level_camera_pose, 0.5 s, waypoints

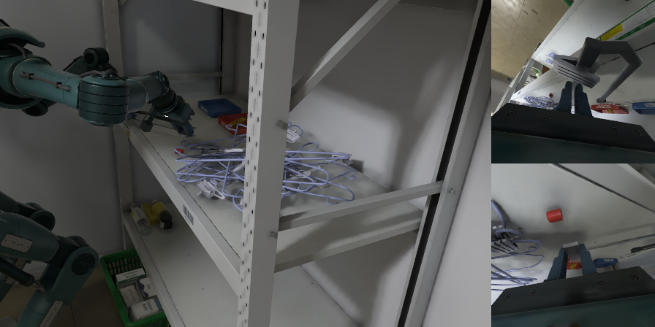R -157 451 1179, 30 78 55, -88 0 48, 23. L -346 453 1303, 54 79 -30, 48 0 88, 7. Base. Camera 507, 2 42 91, 100 -5 0
R461613545530578555412500548023 L414613576554579470548500588007 B500500500

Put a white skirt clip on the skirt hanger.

R459613546530578554412500548000 L414613576554579470548500588000
